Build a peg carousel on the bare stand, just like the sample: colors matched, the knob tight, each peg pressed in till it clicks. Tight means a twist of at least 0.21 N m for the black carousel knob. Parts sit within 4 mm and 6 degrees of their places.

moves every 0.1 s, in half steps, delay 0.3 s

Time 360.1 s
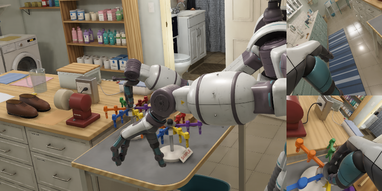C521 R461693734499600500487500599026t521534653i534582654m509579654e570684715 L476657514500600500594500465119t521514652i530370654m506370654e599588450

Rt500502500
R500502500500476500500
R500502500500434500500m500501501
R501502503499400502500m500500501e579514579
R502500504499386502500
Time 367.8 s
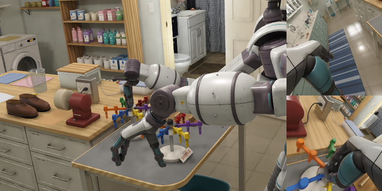C521 R460693734499600500487500599018t522537652i534575654m508576654e571682719 L476657514500600500594500465119t521514652i530370654m506370654e599588450

R504502498501524498500e470510411
R503502499501518498500e479502446
R504504501501514498500e485498465
R503500502500496500500e505500513
hold
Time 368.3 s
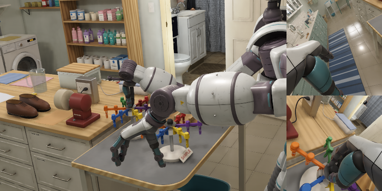C521 R460693734499600499507501600017t519537652i534574653m508576654e564685699 L475658514500600500594500465119t521514652i530370654m506370654e599588450

hold
hold
hold
hold
hold
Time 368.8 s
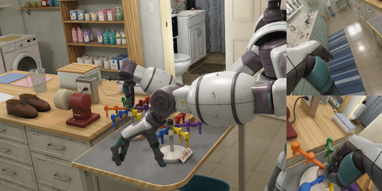C521 R460693734499600500508501600017t520537653i534573653m508576654e564686699 L476657514500600500594500465119t521514652i530370654m506370654e599588450

hold
hold
hold
Rt505521494i498491497m500490496
Rt501504499i500498499m500498499
R500498500t500499500i500501500m500501500
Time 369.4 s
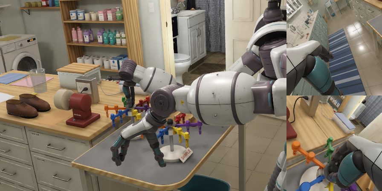C521 R460693734499600500508501600018t520537653i534574654m508576654e564686699 L476657514500600500594500465119t521514652i530370654m506370654e599588450

hold
Rt501500500i500501500m500501500
Rt501500500i500501500
R500500500t501497500i500504500m500504500
Rt501493500i500510500m500509500
Rt501492500i500514500m501511500
Rt501496500i499509501m501507500
Ri499503501m501502500
hold
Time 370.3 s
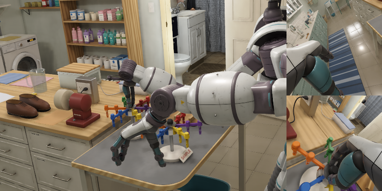C521 R460693734499600499508501600029t521531653i534580654m508582654e564685699 L476657514500600500594500465119t521514652i530370654m506370654e599588450

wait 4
R500496500
R500488500500498500500
R500478500500490500500
R499470502500472500500
R501470503500454500500
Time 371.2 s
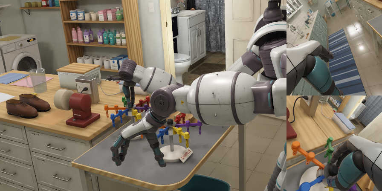C521 R460693734499600499508501600040t521527653i534588655m509588654e563685699 L476657514500600500594500465119t521514652i530370654m506370654e599588450

R502476504499436502500
R503486502499424502500
R502488504501418503500e555518560
R501488503501416503500e553510564
R501488503499416502500e549504563
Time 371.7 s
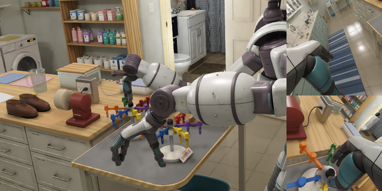C521 R460686734500600499478500598040t521527653i534588655m509588654e567687705 L476657514500600500594500465119t521514652i530370654m506370654e599588450

R501488503496416502500
R501488503496416502500
R501488503498416503500
R501488503498420503500
R501488503496430502500
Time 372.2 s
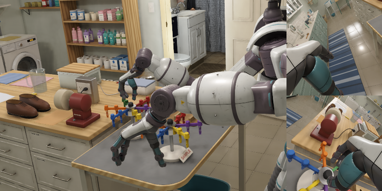C521 R460683735501600501419500558040t522527653i533588655m509588654e579688720 L476657514500600500594500465119t521514652i530370654m506370654e599588450

R501490503496448502500
R501496503497468501500
R500500500497484501500
hold
hold
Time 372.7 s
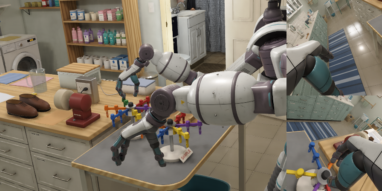C521 R460680735500600501400500499040t522527653i533588655m509588654e583683732 L476657514500600500594500465119t521514652i530370654m506370654e599588450

hold
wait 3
R502500501
hold
hold
hold
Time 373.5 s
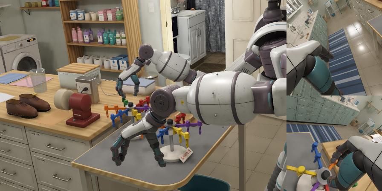C521 R460680735500600500400500492040t522527653i533588655m509588654e583683733 L476657514500600500594500465119t521514652i530370654m506370654e599588450

Rt502501501i500503500
Rt527512500i501518501m500512503
Rt555538487i503556491m500533505
Rt561562466i503569478m499575491
Rt535575449i502560470m498579477
Rt500566449m497555474
Rt484541469i500513489m498523483
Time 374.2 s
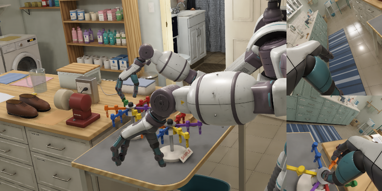C521 R461680735500600500400500492047t550539653i535611655m509602658e583683733 L476657514500600500594500465119t521514652i530370654m506370654e599588450

Rt489516488i499503498
Rt495497504i494480517m499484511
Rt494477514i489440532m499426522
Rt482460516i490405527m501384488
Rt467448506i496411509m503398448
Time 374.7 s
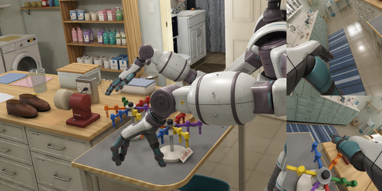C521 R461680735500600499400500492031t578625593i537672626m506682633e583683733 L476657514500600500594500465119t521514652i530370654m506370654e599588450

Rt462452494i500445497m502449442
Rt473467491m501488468
Rt488485494i500496499m501499490
Rt495498496i501496499
R502502504t498499498i500498499
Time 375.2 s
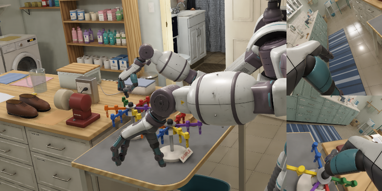C521 R461680735500600500400500492000t545572607i526565655m508556603e583683733 L476657514500600500594500465119t521514652i530370654m506370654e599588450

R513506514t498499498i500498499
R530512531i500497499
R551520553t499501499i500500501
R562528565501500498500t499501499i500501500
R559534563t499501499i500499500
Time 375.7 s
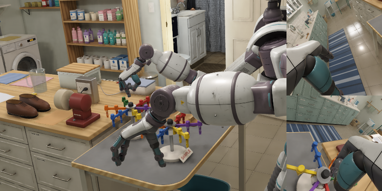C521 R461681736500600500400500492000t532554601i526560654m509555593e584683733 L476657514500600500594500465119t521514652i530370654m506370654e599588450

R545534548
R527534528
R511532512i500500501
R503534502i500499500
R500528500i500499500
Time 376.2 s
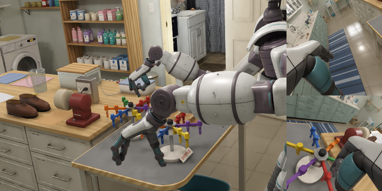C521 R475688750500600500400500491000t530554600i526560654m509555593e598686739 L476657515499600500594500465119t521514652i530370654m506370654e599588450

R500524500
Ri500501500
hold
R500518500
R500506500i499503501
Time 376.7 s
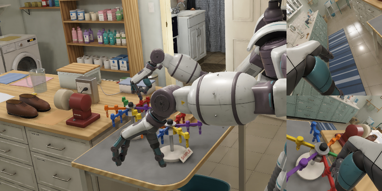C521 R476692751499600500400499492000t530554600i526559653m509555593e601688739 L476657514500600500594500465119t521514652i530370654m506370654e599588450

R500494500
R500480500
R500472500
Ri500499500
R501494498
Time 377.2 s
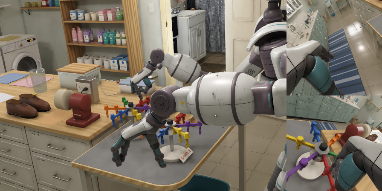C521 R476692751500600500400500492000t530554600i526560654m509555593e601688739 L476658514500600500594500465119t521514652i530370654m506370654e599588450

hold
hold
R506496509i500499500
R516492519
R532488534i500499500
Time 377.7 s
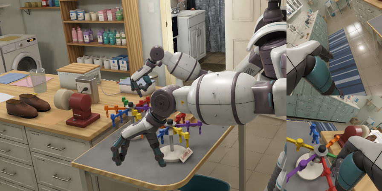C521 R476688751500600500400501491000t530554600i526560654m509555593e600686740 L476657514500600500594500465119t521514652i530370654m506370654e599588450

R544490545
R543500547
R532516534e528506505
R516528519
R504530505
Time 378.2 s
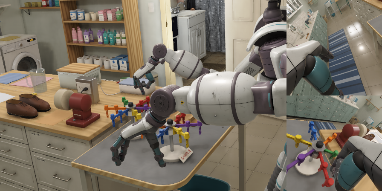C521 R481686758500600500400500492000t530554600i526559654m509555593e604685744 L476657514500600500594500465119t521514652i530370654m506370654e599588450

R500534500
R501534498
R500524500
R502526501
hold
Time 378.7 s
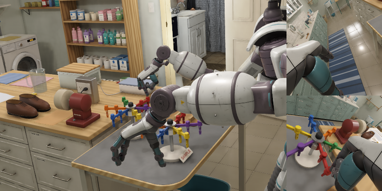C521 R486692762501600500400501491000t530554600i526559653m509555593e609687744 L476657514500600500594500465119t521514652i530370654m506370654e599588450

R500520500
R500508500
R500494500
R502482501i500503501
R500470500
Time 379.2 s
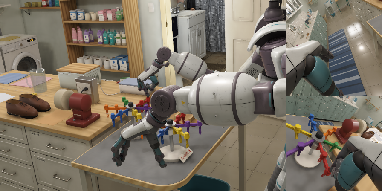C521 R486693762500600500400500492000t530554600i526557653m509555593e609688743 L476658514500600500594500465119t521514652i530370654m506370654e599588450

R500474500i500501500
hold
hold
Ri500498500
R497500501i500497499
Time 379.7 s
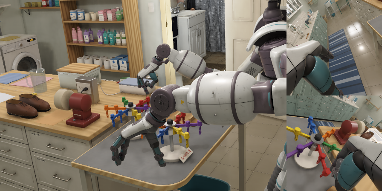C521 R486688762500600500400500492000t530555600i526560654m509555593e608686745 L476657514499600500594500465119t521514652i530370654m506370654e599588450

R483498503i500498500
R465494508i500501501
R434492515
R408494521
R389496523
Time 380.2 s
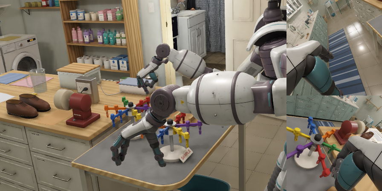C521 R485688762501600500400501492000t530555600i526558653m509555593e607685745 L476657514500600500594500465119t521514652i530370654m506370654e599588450

R386500523
R401506519
R424514515
R455524508
R481528506
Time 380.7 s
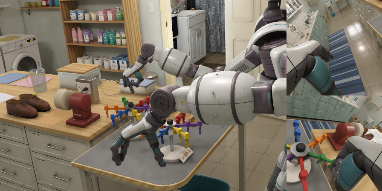C521 R462687767502600499400501491000t530554600i526560654m509555593e586675743 L476657514500600500594500465119t521514652i530370654m506370654e599588450

R496534502
R497534501
R498526499
R501526498
hold
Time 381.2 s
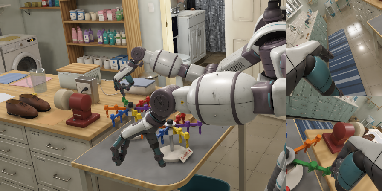C521 R451692770501600500400501492000t530554600i526560654m509555593e578670741 L476657514500600500594500465119t521514652i530370654m506370654e599588450

R500524500i499502501
R500512500i499503501
R503498499
R503484499
R500474500i499503501
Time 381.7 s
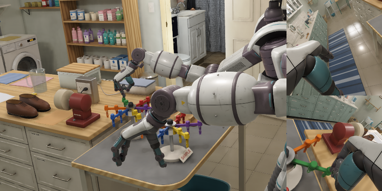C521 R450693770499600500400499492000t530554600i526558653m509555593e578671740 L476658514500600500594500465119t521514652i530370654m506370654e599588450

R499476502i500501500
Ri500499500
R501502498
Ri500499500
hold
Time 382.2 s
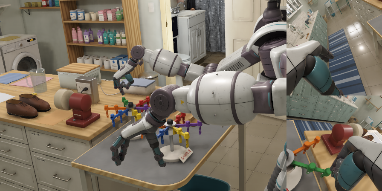C521 R451688770500600500400500492000t530554600i526561654m509555593e577670741 L476657514499600500594500465119t521514652i530370654m506370654e599588450

hold
hold
hold
R500504500
R500504500
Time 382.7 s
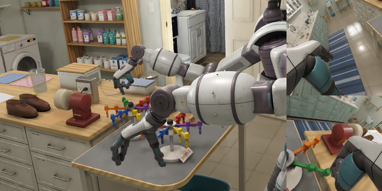C521 R451688770501600500400501492000t530554600i526561654m509555593e577669741 L476657514500600500594500465119t521514652i530370654m506370654e599588450

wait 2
R504496491
R509490477
R515488457
R519490440
R518504442e516534480
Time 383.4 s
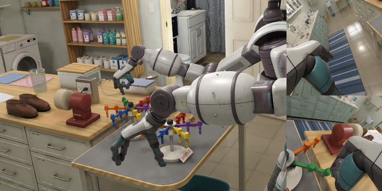C521 R451688769501600500400501492000t530554600i526561654m509555593e577670741 L476657514500600500594500465119t521514652i530370654m506370654e599588450

R514516456
R509526477
R505530493
R500532500
R499532502
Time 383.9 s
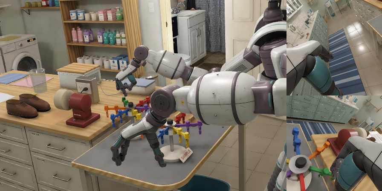C521 R455688757500600500400500492000t530554600i526561654m509555593e581677738 L476657514500600500594500465119t521514652i530370654m506370654e599588450

R500526500
R500526500
R500526500
R500524500
R502514501
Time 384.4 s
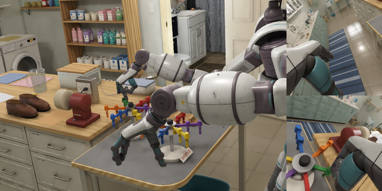C521 R455692756499600500400499492000t530554600i526559653m509555593e583678737 L476657514499600500594501465119t521514652i530370654m506370654e599588450

R502502501
R500488500
R500478500i500501500
R499476502
R500488500
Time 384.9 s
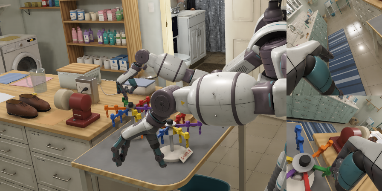C521 R455692756500600500400500492000t530554600i526560654m509555593e583679737 L476658514500600500594500465119t521514652i530370654m506370654e599588450

hold
hold
R490498490
R477494474
R458492451
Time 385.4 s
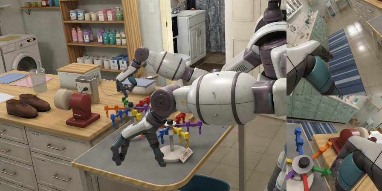C521 R455689756500600500400500492000t530554600i526559654m509555593e582677737 L476657514500600500594500465119t521514652i530370654m506370654e599588450

R444494437
R442502436
R453512448
R472524471
R489528488
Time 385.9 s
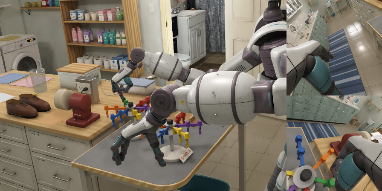C521 R448687748501600500400501492000t530554600i526559653m509555593e575675733 L476657514499600500594500465119t521514652i530370654m506370654e599588450

R499532497
R500530500
R500526500
R500526500
Ri499503501
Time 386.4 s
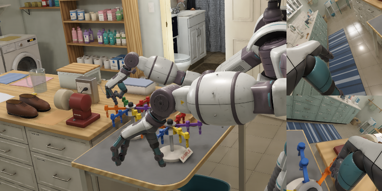C521 R441692740501600500400501492000t530554600i526559653m509555593e571675728 L476657514500600500594500465119t521514652i530370654m506370654e599588450

R500524500
R502514501
R502502501
R500490500
R500478500
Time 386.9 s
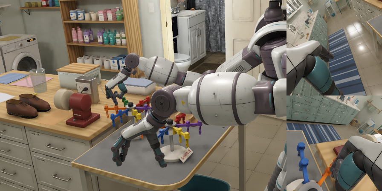C521 R441692740499600500400499492000t530553600i526558653m509555593e571676728 L476658514500600500594500465119t521514652i530370654m506370654e599588450

R500476500
Ri500499500
hold
hold
R488496504
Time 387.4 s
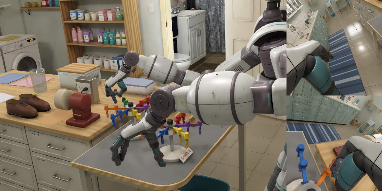C521 R441689740500600500400500492000t530554600i526561654m509555593e570675729 L475657514500600500594500465119t521514652i530370654m506370654e599588450

R475492505i500499500
R454488510
R440492512
R442504511
R455518508
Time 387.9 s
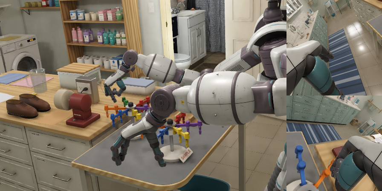C521 R439688741500600500400501492000t530554600i526560654m509555593e568673729 L476657514499600500594500465119t521514652i530370654m506370654e599588450

R478528504
R492528504
R501534503
R500536500
R501528498i500501500
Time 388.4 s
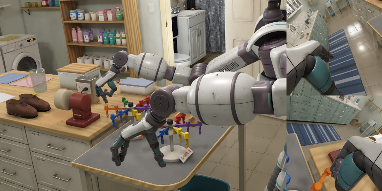C521 R427689743501600500400501492000t530554600i526560654m509555593e559664726 L475657514500600500594500465119t521514652i530370654m506370654e599588450

R501528498
hold
R500524500i500503501
R500512500
R500500500
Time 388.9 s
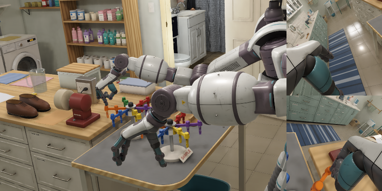C521 R427693743499600500400499492000t530553600i526559653m509555593e559665725 L476657514499600500594501465119t521514652i530370654m506370654e599588450

R500486500i499503501
R500476500
R500476500i499501500
Ri500499500
hold
